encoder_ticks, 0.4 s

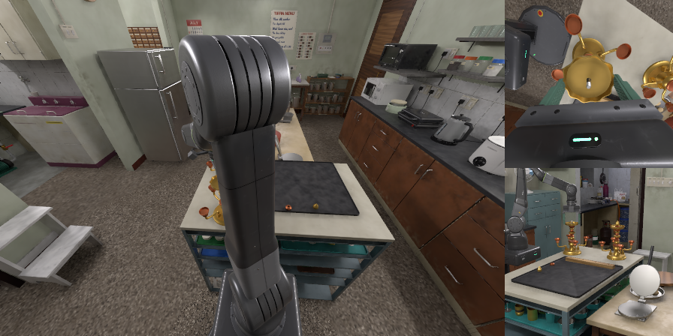R joints -35 17 96 0 67 94, 417 168 220, 0 0 -100, 86 51 0, 91. Torso joints 505. Base. Camera -83 7 679, 79 6 -61, 7 -100 0
1653,2239,3145,2046,2806,3122,91,505,0,0,2048

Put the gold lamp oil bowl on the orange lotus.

1653,2241,3149,2046,2803,3122,105,505,0,0,2048
